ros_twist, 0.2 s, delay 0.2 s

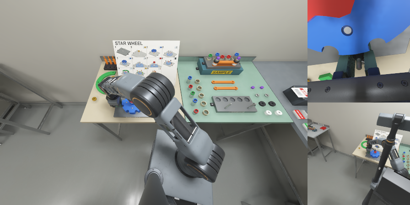R 289 479 30, 0 0 -100, -98 -21 0, 19. Base. Head 12 60. Camera 5 181 638, 49 10 -87, 21 -98 0

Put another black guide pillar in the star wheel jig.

twist: {linear: {x: 0.000, y: 0.000, z: 0.000}, angular: {x: 0.00, y: 0.00, z: 0.00}}
gripper: {position: 0.029}
cmd_vel: {linear: {x: 0.000, y: 0.000}, angular: {z: 0.00}}
head: {pan: 0.00, tilt: 0.00}
